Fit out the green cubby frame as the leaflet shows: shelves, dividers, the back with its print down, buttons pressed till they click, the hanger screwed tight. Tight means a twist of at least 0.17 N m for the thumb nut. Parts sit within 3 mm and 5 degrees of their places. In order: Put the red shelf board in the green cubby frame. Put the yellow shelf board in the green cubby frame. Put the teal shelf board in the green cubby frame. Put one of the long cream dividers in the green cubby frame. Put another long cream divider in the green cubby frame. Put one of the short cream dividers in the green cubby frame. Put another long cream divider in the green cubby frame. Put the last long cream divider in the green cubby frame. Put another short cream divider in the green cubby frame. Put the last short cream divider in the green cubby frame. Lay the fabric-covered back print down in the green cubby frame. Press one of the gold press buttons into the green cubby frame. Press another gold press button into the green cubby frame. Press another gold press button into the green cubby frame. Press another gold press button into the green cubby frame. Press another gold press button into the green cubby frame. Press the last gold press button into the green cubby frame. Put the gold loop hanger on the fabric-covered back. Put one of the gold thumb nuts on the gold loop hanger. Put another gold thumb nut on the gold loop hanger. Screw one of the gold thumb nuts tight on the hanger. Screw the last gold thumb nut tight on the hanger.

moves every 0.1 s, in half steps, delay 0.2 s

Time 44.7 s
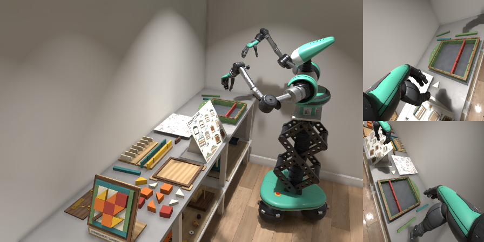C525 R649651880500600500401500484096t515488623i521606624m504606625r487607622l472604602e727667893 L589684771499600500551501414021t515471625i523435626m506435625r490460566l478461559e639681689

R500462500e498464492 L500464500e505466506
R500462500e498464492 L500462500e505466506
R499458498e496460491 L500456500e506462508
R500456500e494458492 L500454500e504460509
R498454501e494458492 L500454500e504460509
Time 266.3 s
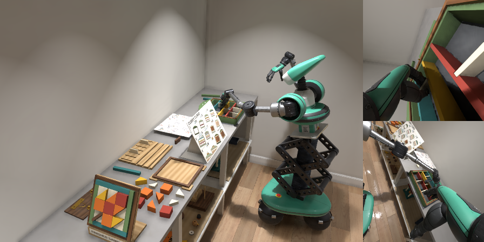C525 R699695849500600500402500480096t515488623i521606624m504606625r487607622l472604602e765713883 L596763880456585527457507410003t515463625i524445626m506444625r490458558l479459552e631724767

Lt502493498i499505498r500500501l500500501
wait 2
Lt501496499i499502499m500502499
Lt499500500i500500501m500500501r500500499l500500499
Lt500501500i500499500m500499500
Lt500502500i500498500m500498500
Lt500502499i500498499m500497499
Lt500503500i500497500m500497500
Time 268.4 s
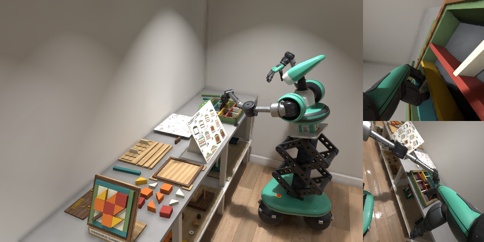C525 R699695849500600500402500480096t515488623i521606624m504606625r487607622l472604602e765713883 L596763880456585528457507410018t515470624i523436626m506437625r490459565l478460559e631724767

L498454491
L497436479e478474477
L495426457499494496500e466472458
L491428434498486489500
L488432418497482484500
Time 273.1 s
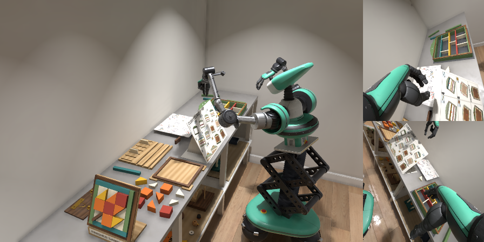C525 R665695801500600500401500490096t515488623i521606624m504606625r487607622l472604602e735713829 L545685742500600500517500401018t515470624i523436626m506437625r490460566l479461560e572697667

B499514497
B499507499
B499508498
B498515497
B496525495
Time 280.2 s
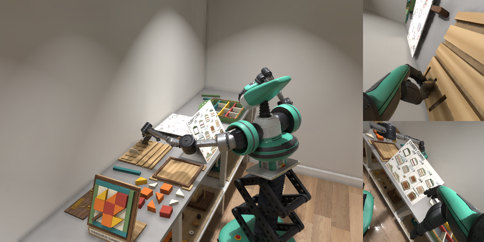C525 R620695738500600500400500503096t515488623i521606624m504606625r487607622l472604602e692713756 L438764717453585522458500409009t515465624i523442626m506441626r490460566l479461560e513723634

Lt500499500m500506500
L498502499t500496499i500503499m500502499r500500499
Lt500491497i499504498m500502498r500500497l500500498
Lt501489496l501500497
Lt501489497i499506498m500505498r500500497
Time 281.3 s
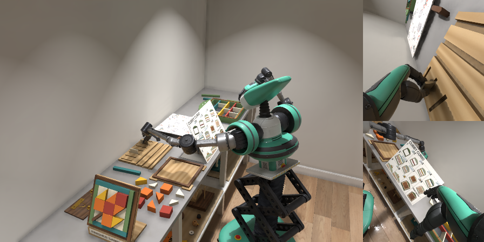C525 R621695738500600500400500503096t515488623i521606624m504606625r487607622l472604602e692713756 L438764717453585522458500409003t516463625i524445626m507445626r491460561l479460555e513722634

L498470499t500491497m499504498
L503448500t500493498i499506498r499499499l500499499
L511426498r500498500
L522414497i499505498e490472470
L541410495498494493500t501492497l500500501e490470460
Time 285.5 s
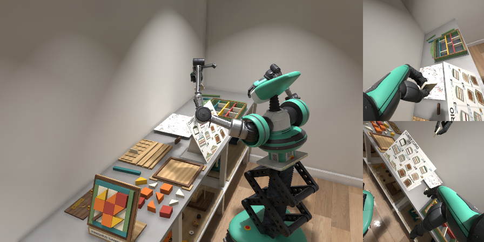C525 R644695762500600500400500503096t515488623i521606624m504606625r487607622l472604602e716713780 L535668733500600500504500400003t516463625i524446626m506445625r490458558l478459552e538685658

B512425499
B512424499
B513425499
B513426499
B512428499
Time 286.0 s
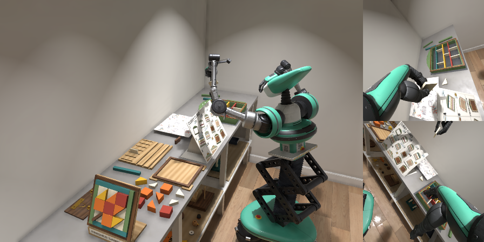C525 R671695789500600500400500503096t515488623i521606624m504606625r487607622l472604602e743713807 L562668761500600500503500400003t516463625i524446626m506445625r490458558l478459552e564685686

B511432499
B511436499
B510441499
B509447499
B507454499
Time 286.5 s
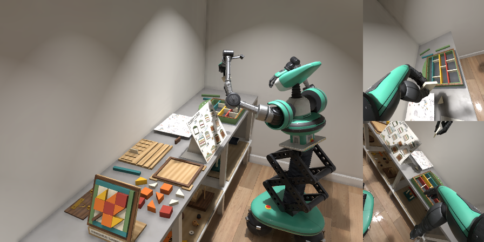C525 R696695816500600500400500504096t515488623i521606624m504606625r487607622l472604602e768713833 L588668787500600500503500400003t516463625i524446626m506445625r490458558l478459552e589685712

B507461500
B505468500
B504476500
Lt502491497i499504499m500503499r500500501 B502485500
hold
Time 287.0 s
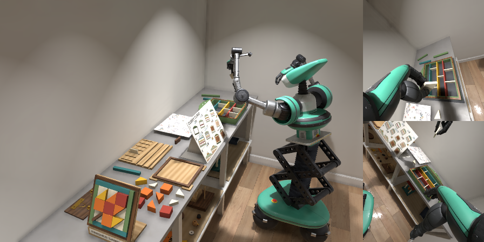C525 R713695832500600500400500504096t515488623i521606624m504606625r487607622l472604602e784713849 L604667804499600500503500400003t516463625i524446626m506445625r490458558l478459552e605685729

hold
hold
L494510505500502503500
L490524520500504507500
L477546535501508513500
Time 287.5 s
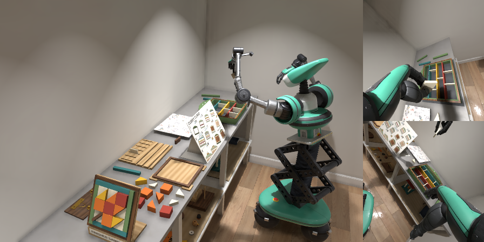C525 R715695834500600500400500504096t515488623i521606624m504606625r487607622l472604602e787713852 L606668806500600500503500400003t516462624i524444626m507444626r490458558l478459552e608685731

L466566544503510517500
L458578551506512519500
L458582556505514521500t501492497i499507497m499504498
L458584559504514522500t501491497m499505498r499500499
L458584559504514522500t501489497
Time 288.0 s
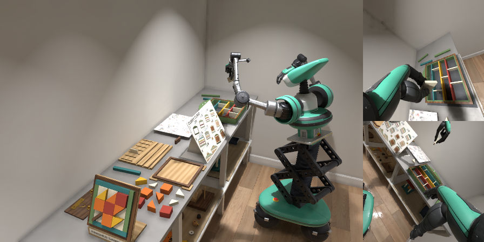C525 R715695834500600500400500504096t515488623i521606624m504606625r487607622l472604602e787713852 L599680815489599502496501400003t516462624i524444626m507444626r490458558l478459552e606692732

L458584559505514523500i499506498r500499498l500500499e497536500
L457586557505514523500e498532506
L457586557505514523500e500534510
L457586557505514523500e502534514
L457584557505514523500
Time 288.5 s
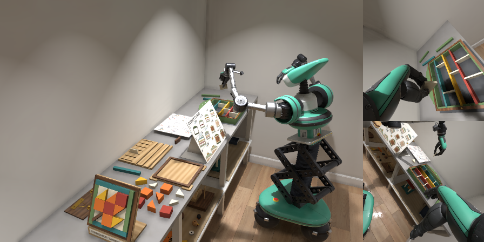C525 R715695834500600500400500504096t515488623i521606624m504606625r487607622l472604602e787713852 L587702830470595507483502401003t516462625i524445626m506445626r490457557l478459552e605701734

L457584557507514522500
L457586557505514521500
L457586557505514523500
L458586556506514526500
L462584549505514523500
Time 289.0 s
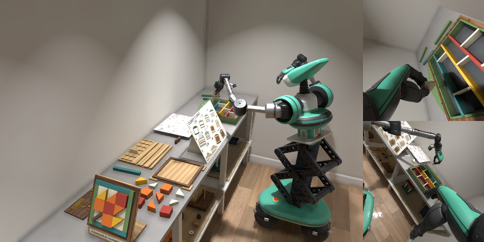C525 R715695834500600500400500504096t515488623i521606624m504606625r487607622l472604602e787713852 L575723845454587515470501404002t516462625i524445626m506445626r490457556l478459551e607709739

L472578536504510515500
L483566524
L491548513
L497530505502500501500t501491497
L500512500t501492497i498506498m500504498l501500500
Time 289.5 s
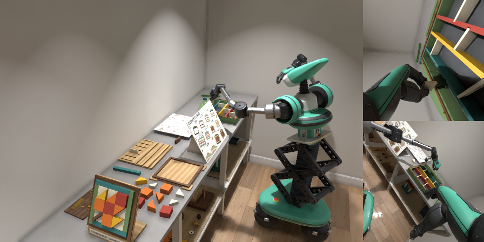C525 R715695834500600500400500504096t515488623i521606624m504606625r487607622l472604602e787713852 L567744856443579522462498408002t516462625i524445626m506445626r490457556l478459551e610717746

Lr500500501l501500501
Li499505498r500501501
L500500500r500501501
hold
L502504501
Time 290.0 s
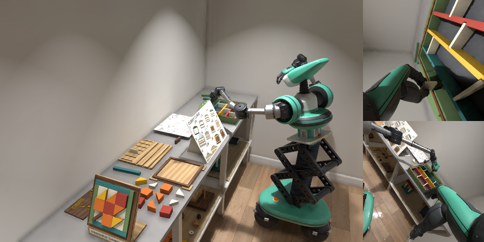C525 R715695834500600500400500504096t515488623i521606624m504606625r487607622l472604602e787713852 L566748856443579522461498408003t516463624i524445626m506445626r490457557l479459552e611719746

L500508503503500500500
L501514506506500499500
L499518504508500499500
L500516503507502500500e497506490
L502514501503502502500
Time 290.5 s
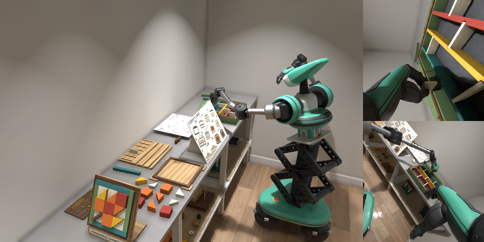C525 R715695834500600500400500504096t515488623i521606624m504606625r487607622l472604602e787713852 L566749857443578524461500408003t516463624i524446626m506445626r490458558l479459552e611720746

L503504500502504504500
L501504498502506501500
L498500496502510501500
L496500495500512500500
L499500494
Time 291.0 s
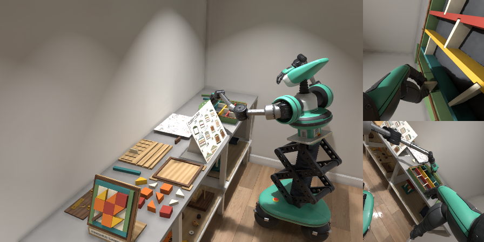C525 R715695834500600500400500504096t515488623i521606624m504606625r487607622l472604602e787713852 L566752858443577528459503409003t516463624i524446626m506445626r490458558l479459552e611721745

L503502500500498497500
L504504501500492497500
hold
hold
hold
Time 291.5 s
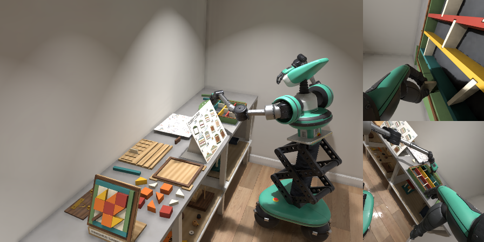C525 R715695834500600500400500504096t515488623i521606624m504606625r487607622l472604602e787713852 L567753857444577530457503410003t516463624i525445626m506445626r490458558l479459552e611722744

L497500500496500495500
L496500502495498489500
L496498502495500489500
L499500502497502493500
L499500502498504496500
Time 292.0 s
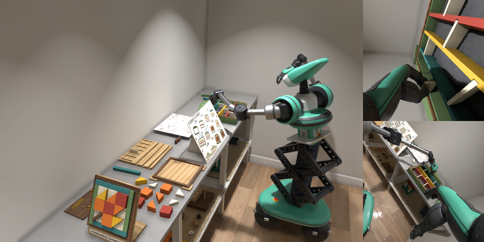C525 R715695834500600500400500504096t515488623i521606624m504606625r487607622l472604602e787713852 L566753857447580528458503409003t516463624i525445626m506445626r490458558l479459552e611721746

L500500500498504496500
L497502500499502494500
L497506500499498494500
L497504500498496496500
hold
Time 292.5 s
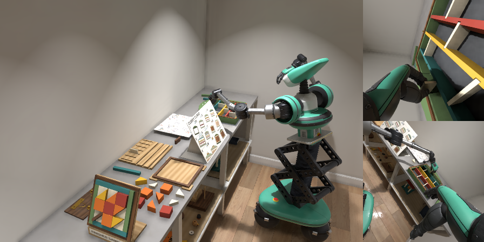C525 R715695834500600500400500504096t515488623i521606624m504606625r487607622l472604602e787713852 L566754858451583527456504410003t516463624i525445626m506445626r490458558l479459552e612720749

hold
hold
L501504498502502501500
L501510498500502503500
L500520500
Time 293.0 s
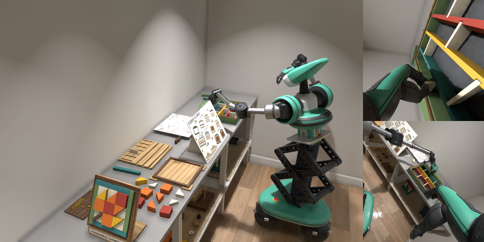C525 R715695834500600500400500504096t515488623i521606624m504606625r487607622l472604602e787713852 L566755858452584526458503410003t516463624i525445626m506445626r490458558l479459552e613720750

L500526500
L500530500
L500528500
L500522500
L501514498
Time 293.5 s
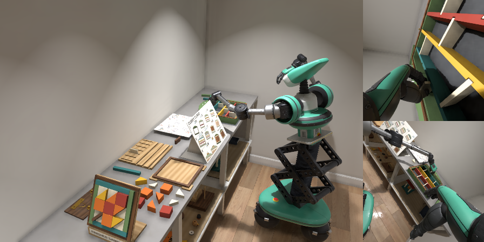C525 R715695834500600500400500504096t515488623i521606624m504606625r487607622l472604602e787713852 L566760858452584526457503410003t516463624i525445626m506445626r490458558l479459552e613722750

L501508498
Lt502490497i498506498m500505497
hold
Lt502489497r499499499l500500499
hold
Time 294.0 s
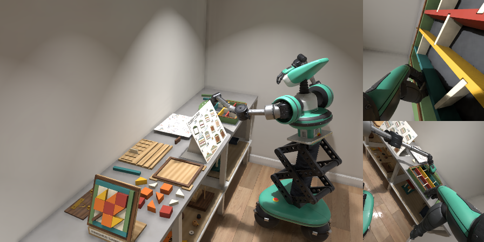C525 R715695834500600500400500504096t515488623i521606624m504606625r487607622l472604602e787713852 L566762858452584526457504410003t516463624i524446626m506445626r490458558l479459552e614723750

L500500500500500500500r500499498
hold
L500500500
hold
L500500500500500500500
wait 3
Lt502492498i499504499m500503499
L500502500t500498500i500501500m500501500
L501504498499502502500t500501500i500499500m500499500
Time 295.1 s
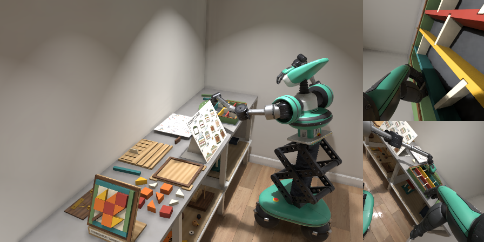C525 R715695834500600500400500504096t515488623i521606624m504606625r487607622l472604602e787713852 L566762858453584526457504410003t516463625i524446626m507445625r490457556l478459551e614723750

Lt500501500i500499500m500499500
Lt500502499i500498499m500498499
L502504501t500502500i500497500m500497500
Lt500506500i500491500m500494500r500501502l500500502
Lt500504500i500490500m500494500r500502504
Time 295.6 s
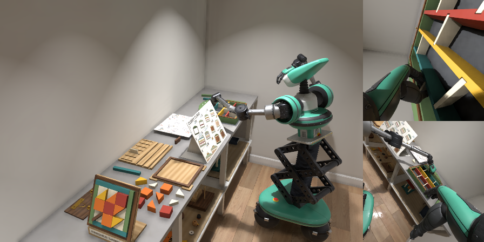C525 R715695834500600500400500504096t515488623i521606624m504606625r487607622l472604602e787713852 L565763858452584526456503410007t516465625i523444625m507443625r490457556l478459551e614723750

Li501490500r500501503l501502505
L503500500r500501506l500501503
Lr500501505l501501505
Lm499500500r500501505
Li502498500r500500502l501501503
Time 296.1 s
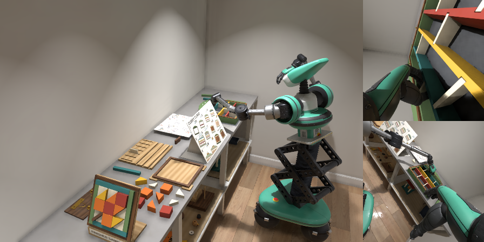C525 R715695834500600500400500504096t515488623i521606624m504606625r487607622l472604602e787713852 L565763858452584526456503410019t516470625i523435625m507436625r490459562l478460556e614724750

L504498501i502499500r500500502
Lr500500501
L504498501i501500501
L504492501
L504476501t499500500
L507456497i501501500
L516434492500500500500i500501500
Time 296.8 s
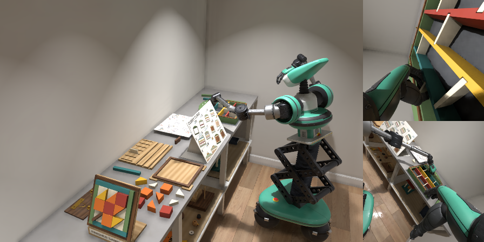C525 R715695834500600500400500504096t515488623i521606624m504606625r487607622l472604602e787713852 L565762858452584526457503410019t516470625i524435626m506436625r490460566l479461560e614723750

L530422482500496497500i499502500
L549416473496490488500
L563420464494486481500
L572420461495484479500
L576420458494484481500e483470466
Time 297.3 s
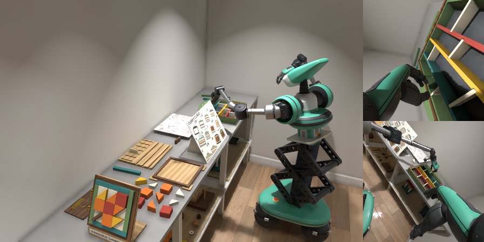C525 R715695834500600500400500504096t515488623i521606624m504606625r487607622l472604602e787713852 L573745854455586523461504408018t515470625i524437626m506436625r490460566l479461560e610719745

L576420459494486481500
L576422456492486480500
L572424453493486478500
L565426446494486481500
L555428433494486481500
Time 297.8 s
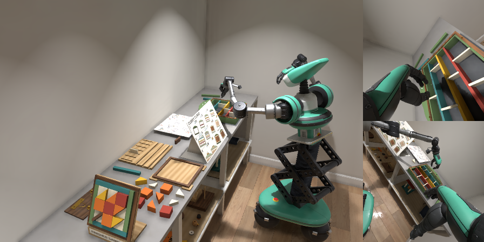C525 R715695834500600500400500504096t515488623i521606624m504606625r487607622l472604602e787713852 L592726843467593514474506404018t515470625i524437626m506436625r490460566l479461560e606713736

L545432419493486483500
L537432411494488484500e490474451
L533434408494488484500e492474450
L533436406494488484500e494474449
L535438407494488484500
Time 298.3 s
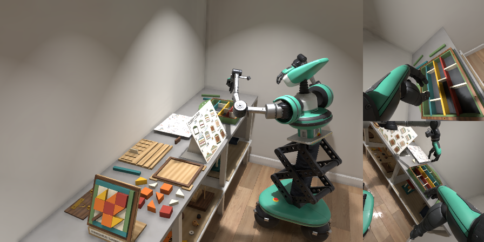C525 R715695834500600500400500504096t515488623i521606624m504606625r487607622l472604602e787713852 L605708824480598508486505401018t515470625i524437626m506436625r490460566l479461560e604707727

L533436408494488484500
L532436407494488484500
L531438409494490484500
L529444418494490484500
L521456439496492488500
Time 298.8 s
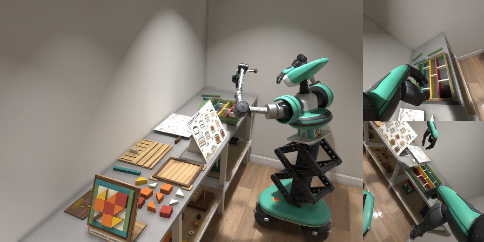C525 R715695834500600500400500504096t515488623i521606624m504606625r487607622l472604602e787713852 L614693801492600503498503400018t515470625i524437626m506436625r490460566l479461560e603702715

L513470460496496492500
L507486480
hold
hold
hold
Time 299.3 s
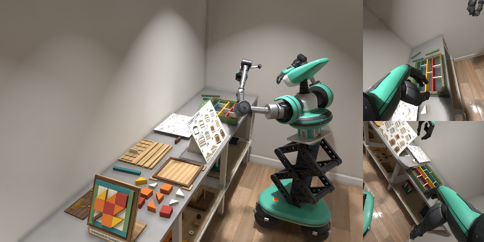C525 R715695834500600500400500504096t515488623i521606624m504606625r487607622l472604602e787713852 L618685789499600500503500400018t515470625i524437626m506436625r490460566l479461560e604699710

B500502500
B499505500
B498511500
B497517500
B496523500
B495528501
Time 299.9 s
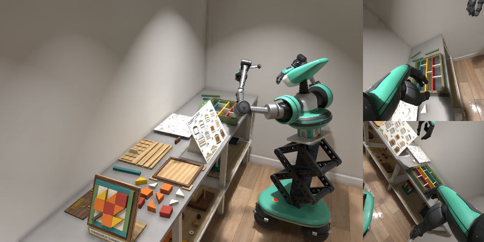C525 R714695833500600500400500504096t515488623i521606624m504606625r487607622l472604602e786713850 L617685788499600500502500400018t515470625i524437626m506436625r490460566l479461560e602699709

B494534501
B493539500
B492544500
B491548501
B490552501
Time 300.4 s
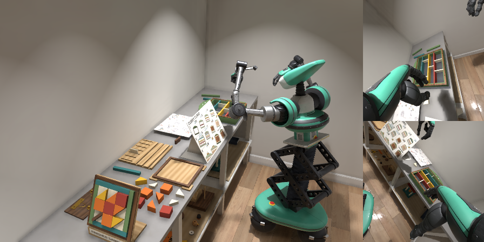C525 R703695822500600500400500504096t515488623i521606624m504606625r487607622l472604602e775713839 L607685777499600500502500400018t515470625i524437626m506436625r490460566l479461560e592699697

B490555501
B490558500
B489560501
B489563501
B489564501
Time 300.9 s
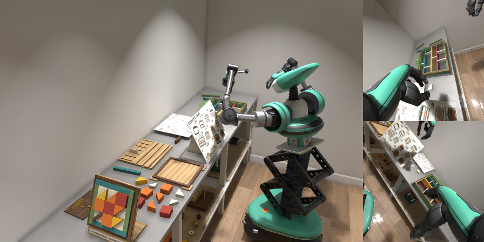C525 R684695802500600500400500504096t515488623i521606624m504606625r487607622l472604602e756713820 L588685757499600500503500400018t515470625i524437626m506436625r490460566l479461560e573699677

B489565500
B488565501
B488565501
B488564501
B489562501
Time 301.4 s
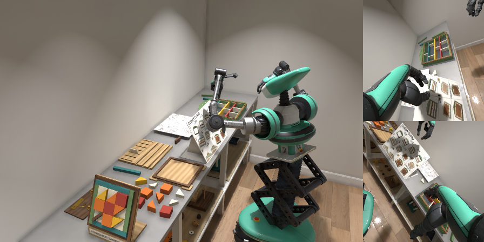C525 R661695778500600500400500503096t515488623i521606624m504606625r487607622l472604602e733713796 L565685732500600500503500400018t515470625i524437626m506436625r490460566l479461560e551699653

B489560501
B490558501
B490556500
B491552500
B491548500
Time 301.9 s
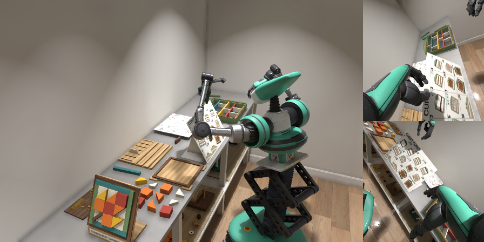C525 R639695755500600500400500503096t515488623i521606624m504606625r487607622l472604602e711713773 L543685709500600500503500400018t515470625i524437626m506436625r490460566l479461560e529699630

B492543501
B493539501
B494534501
B495529500
B496523500
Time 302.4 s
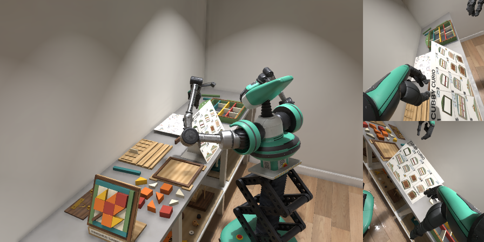C525 R622695737500600500400500503096t515488623i521606624m504606625r487607622l472604602e694713756 L526685691500600500503500400018t515470625i524437626m506436625r490460566l479461560e513699612

B497517500
B498511500
B499505500
hold
hold
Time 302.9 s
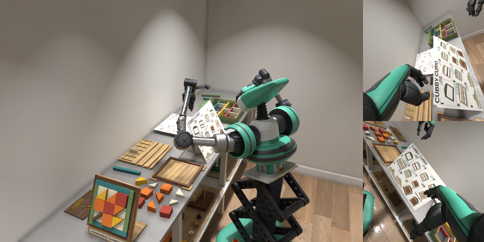C525 R614695729500600500400500503096t515488623i521606624m504606625r487607622l472604602e687713747 L518685683500600500503500400018t515470625i524437626m506436625r490460566l479461560e505699604

hold
hold
L487508498500502503500
L473518500501504506500
L449534502501508508500
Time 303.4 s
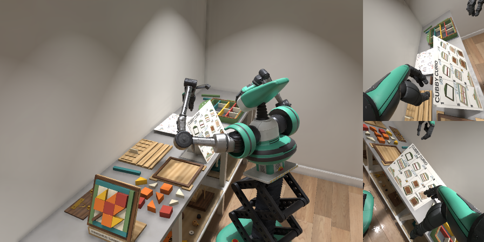C525 R614695729500600500400500503096t515488623i521606624m504606625r487607622l472604602e687713747 L518685683500600500504500400018t515470625i524437626m506436625r490460566l479461560e505699603

L428546504502510511500
L412556502502512514500
L407558502504512515500
L406560503505512516500
L406560503505514516500
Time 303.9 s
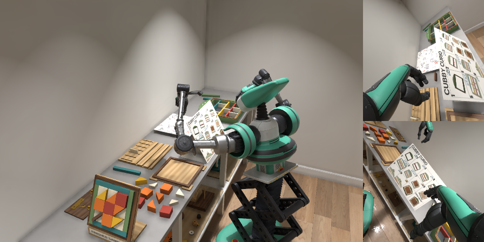C525 R614695729500600500400500503096t515488623i521606624m504606625r487607622l472604602e687713747 L504694683492600501496501400018t515470625i524437626m506436625r490460566l479461560e505703597

L406560503505514516500
L406560503503514517500
L406560503503512517500
L408560504504512518500
L407560502505512516500
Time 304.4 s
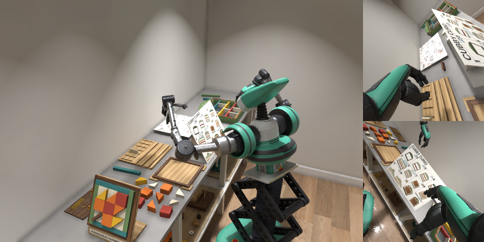C525 R614695729500600500400500503096t515488623i521606624m504606625r487607622l472604602e687713747 L479710684479598506484503401018t515470625i524437626m506436625r490460566l479461560e507707591

L407560502505514516500e497512510
L406562503503514517500e497512518
L406562506504514518500
L405560505504512518500
L406560503504512518500
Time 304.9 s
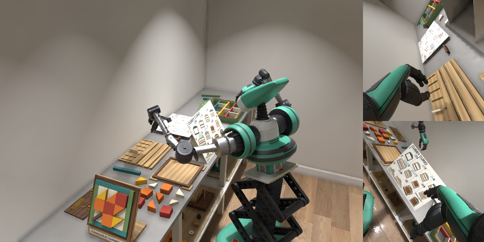C525 R614695729500600500400500503096t515488623i521606624m504606625r487607622l472604602e687713747 L455726685467593512472503404018t515470625i524437626m506436625r490460566l479461560e506711593

L409560503504514518500
L413562503504516518500
L428564504504512515500
L448564504
L470550503
